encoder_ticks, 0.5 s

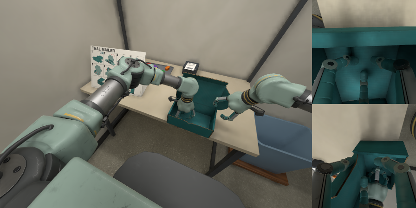R joints 91 35 -96 98 99 -70 -60, 589 -102 146, 33 30 -90, -80 59 -9, 52, tips 0 -35 147, 29 17 146, -29 17 147. L joints 87 15 -112 74 112 -75 -70, 573 71 14, 6 -3 -100, 87 48 4, 31, tips 0 25 144, 19 -10 142, -21 -12 143. Torso joints 341. Base. Camera 95 33 596, 62 29 -73, 42 -91 0
3082,2451,954,3161,3176,1252,1368,52,0,-35,147,29,17,146,-29,17,147,3040,2219,772,2895,3326,1192,1254,31,0,25,144,19,-10,142,-21,-12,143,341,0,0,2048

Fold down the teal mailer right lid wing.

3087,2370,944,3161,3040,1263,1700,50,0,-30,146,29,17,147,-29,17,147,3022,2214,772,2879,3323,1201,1239,46,0,31,146,27,-16,147,-26,-15,146,340,0,0,2048
